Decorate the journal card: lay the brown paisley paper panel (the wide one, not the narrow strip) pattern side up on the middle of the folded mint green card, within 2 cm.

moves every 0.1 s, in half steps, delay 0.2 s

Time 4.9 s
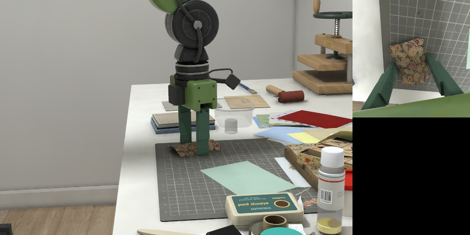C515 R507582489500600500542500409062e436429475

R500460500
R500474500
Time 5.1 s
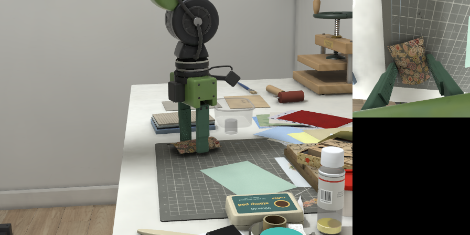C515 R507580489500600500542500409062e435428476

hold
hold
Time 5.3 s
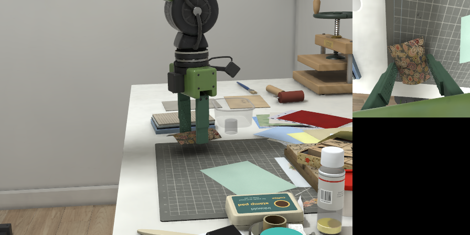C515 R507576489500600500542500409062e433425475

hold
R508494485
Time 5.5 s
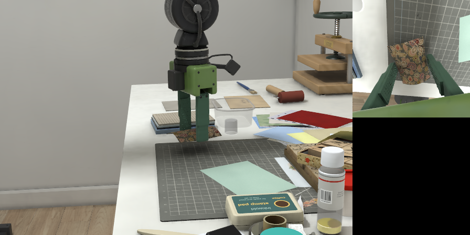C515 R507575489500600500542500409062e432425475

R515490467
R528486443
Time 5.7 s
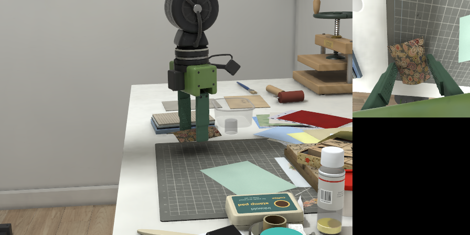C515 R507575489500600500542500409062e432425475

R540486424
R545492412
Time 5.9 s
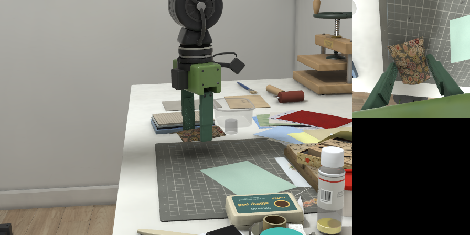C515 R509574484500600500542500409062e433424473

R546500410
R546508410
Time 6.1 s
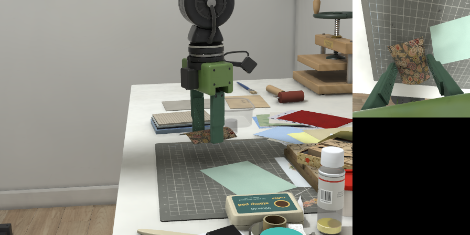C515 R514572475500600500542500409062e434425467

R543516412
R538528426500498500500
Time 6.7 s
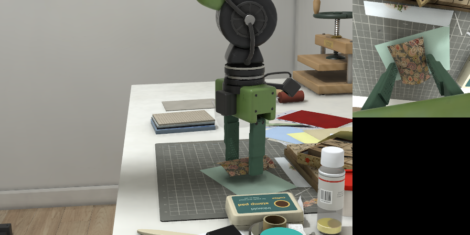C515 R527579450499600501543501410062e443435451

hold
hold
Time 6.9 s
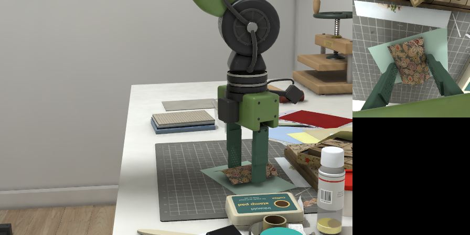C515 R527581449500600500543501410062e445437449

R500500502
hold
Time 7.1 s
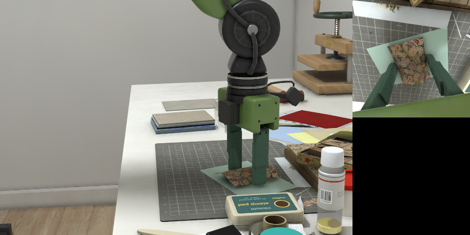C515 R527581449500600500543500410062e445437449

hold
R500500500500500500509
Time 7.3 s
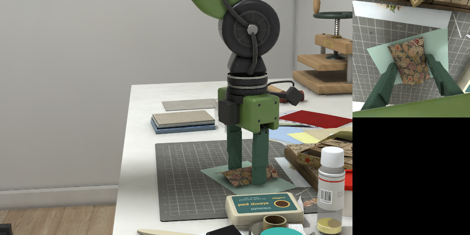C515 R527582449500600500543500410062e445437449

hold
hold
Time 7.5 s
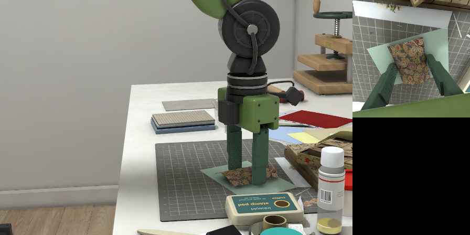C515 R527582449500600500543500410062e445437450

hold
R500496500
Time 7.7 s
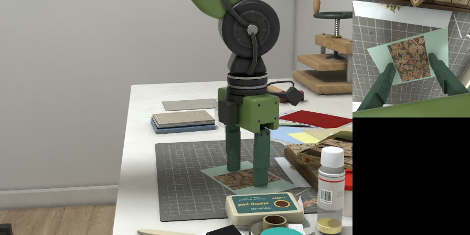C515 R527582449500600500543500410071e445437450

R500484500
R498464500
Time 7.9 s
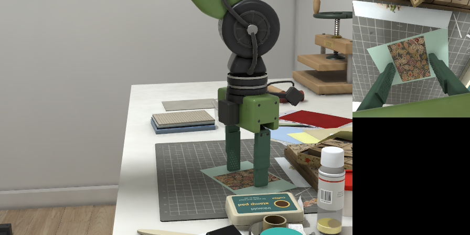C515 R527581449500600500543500410071e445437450

R494438499
R488420499
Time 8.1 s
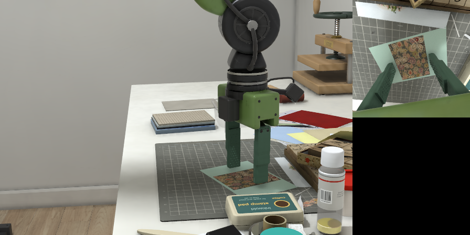C515 R527579449500600500543500410071e444436450

R482416500
R482428500
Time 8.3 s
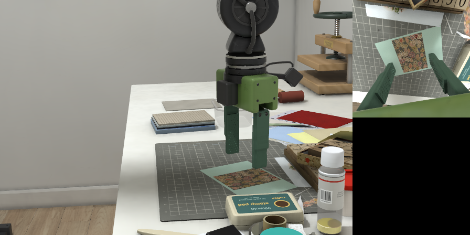C515 R526571449500600500543500410071e441432450

R484448500
R488470501
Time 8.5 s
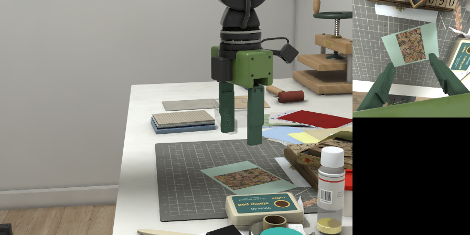C515 R524562449500600500543500410071e436426449

hold
R500498500
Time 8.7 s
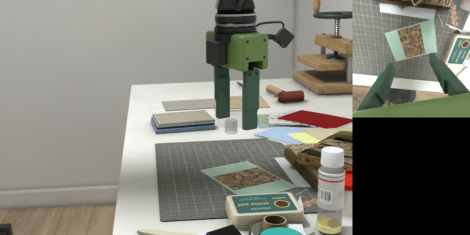C515 R522557449500600500543500410071e433422450

hold
hold
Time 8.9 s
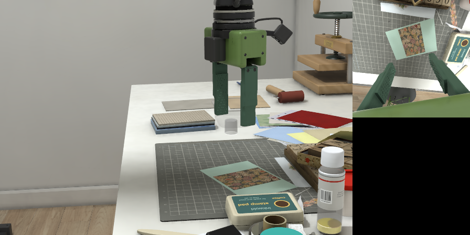C515 R522557449500600500543500410071e432421450

hold
hold
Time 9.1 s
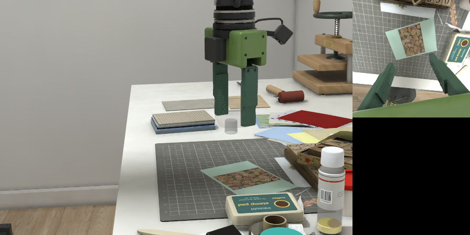C515 R522556449500600500543500410071e432421450

hold
hold
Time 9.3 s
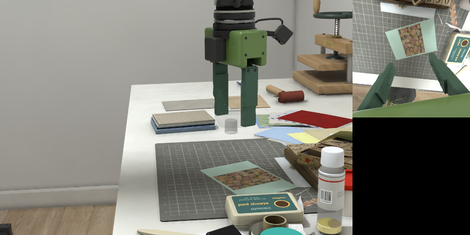C515 R522557449500600500543500410071e432421450

hold
hold
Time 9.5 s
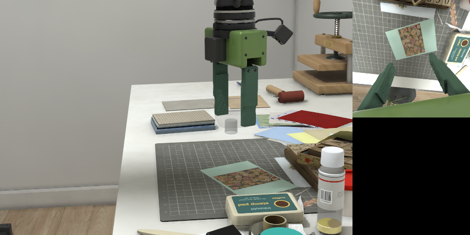C515 R522557449500600500543500410071e432421450

done
